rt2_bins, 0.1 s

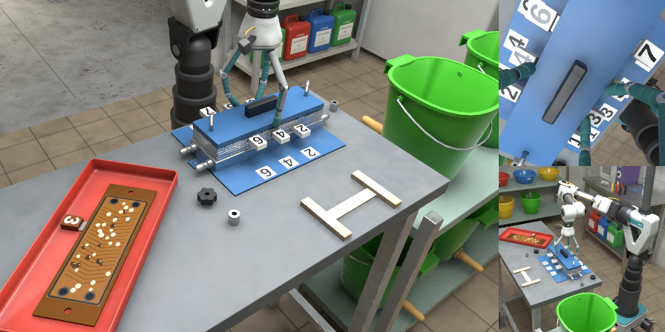R 444 -217 72, -1 0 -100, -99 13 1, 84, tips 0 -71 198, 22 25 198, -32 24 199. Base. Camera 987 -841 587, -51 58 -63, 72 69 7

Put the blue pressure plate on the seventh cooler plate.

0 128 128 127 128 128 128 155 128 114 130 127 140 130 127 138 130 128 128 128
